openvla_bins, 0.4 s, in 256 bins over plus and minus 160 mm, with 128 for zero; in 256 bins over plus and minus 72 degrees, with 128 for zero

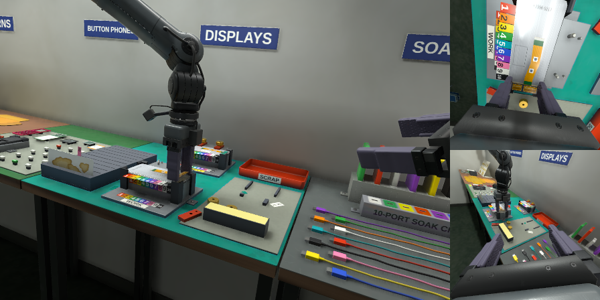R 233 -11 400, -48 -1 88, 80 -42 43, 94. L -112 55 706, -11 96 25, 37 -19 91, 52. Base. Camera 316, 10 -96 -25

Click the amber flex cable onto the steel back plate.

128 128 128 128 128 128 255 128 126 127 128 128 128 155 128 128 128
